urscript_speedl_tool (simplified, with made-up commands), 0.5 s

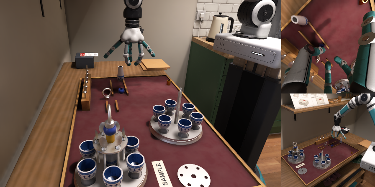R -31 266 855, 0 100 0, 23 0 -97, 38, tips 0 -27 147, 113 -37 129, 16 22 147, -16 22 147, -113 -37 129. Base. Camera 431, 2 45 89, 100 -4 0

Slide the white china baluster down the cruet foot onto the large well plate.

speedl(in_tool([-0.052, -0.253, 0.026, -0.02, 0.01, 0.00]), a=5)
rq_move(195)
set_thumb([0.000, 0.000, 0.000])
set_index([0.000, 0.000, 0.000])
set_middle([0.000, 0.000, 0.000])
set_ring([0.000, 0.000, 0.000])
set_little([0.000, 0.000, 0.000])
set_base([0.000, 0.000, 0.000])
